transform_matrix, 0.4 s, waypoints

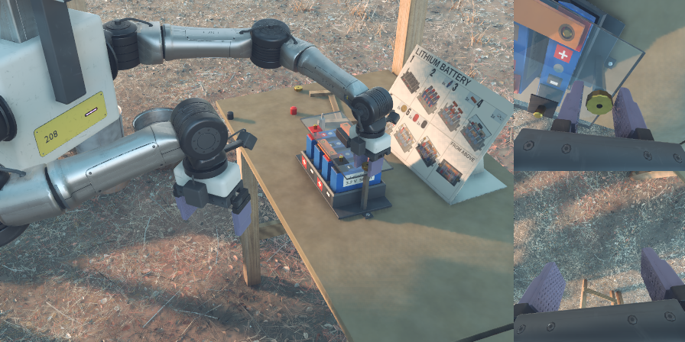R 597 -154 1218, 5 6 -100, 100 6 5, 94. L 653 406 995, 1 3 -100, 91 -41 0, 39. Base. Camera 1061 -744 1843, -44 68 -58, 85 52 -3
right matrix: -0.062 0.997 0.049 0.597 0.997 0.059 0.057 -0.154 0.054 0.053 -0.997 1.218; gripper: 0.094
left matrix: 0.406 0.914 0.014 0.653 0.913 -0.407 0.033 0.406 0.036 -0.001 -0.999 0.995; gripper: 0.039
base: 0.000 0.000 0.000

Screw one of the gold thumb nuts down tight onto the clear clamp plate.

right matrix: -0.062 0.997 0.050 0.597 0.997 0.059 0.058 -0.154 0.055 0.053 -0.997 1.218
left matrix: -0.472 0.882 -0.017 0.653 0.881 0.472 0.032 0.406 0.036 0.000 -0.999 0.995
